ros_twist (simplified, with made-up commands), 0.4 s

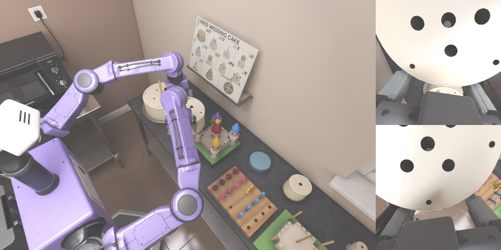R 546 -24 369, 17 3 -99, 74 -66 11, 90. L 638 119 371, 7 -9 -99, -91 41 -10, 90. Base. Camera 249 -457 1073, 37 49 -79, 79 -62 -2

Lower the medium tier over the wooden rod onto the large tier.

right_twist: {linear: {x: 0.000, y: 0.000, z: 0.000}, angular: {x: 0.00, y: 0.00, z: 0.00}}
right_gripper: {position: 0.089}
left_twist: {linear: {x: 0.000, y: 0.000, z: 0.000}, angular: {x: 0.00, y: 0.00, z: 0.00}}
left_gripper: {position: 0.089}
cmd_vel: {linear: {x: -0.012, y: 0.000}, angular: {z: 0.023}}
